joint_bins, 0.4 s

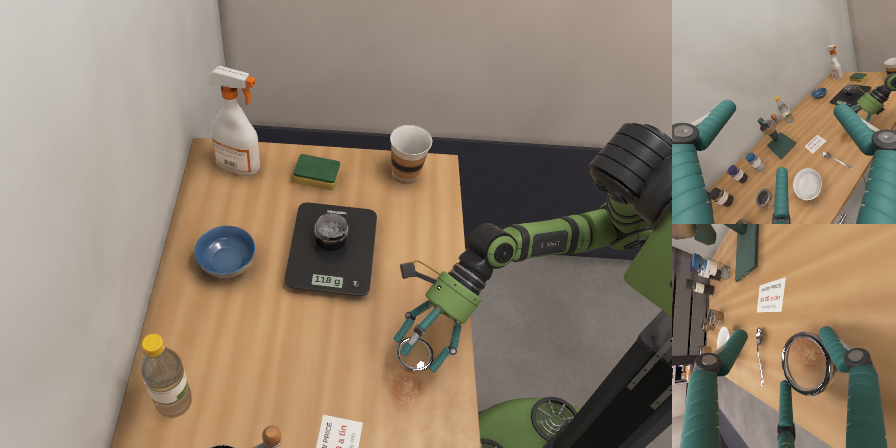R joints -36 -3 30 135 -135 53 -6, 352 -314 82, 82 7 -56, -21 -88 -42, 80. L joints 43 24 -4 116 -80 78 -21, 453 54 474, 16 -98 -10, -99 -16 2, 102. Torso joints 887. Camera 838 -26 1120, -43 -44 -79, -75 67 4

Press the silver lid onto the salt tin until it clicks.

130 134 170 121 136 129 150 146 128 128 128 128 128 128 128 255 128
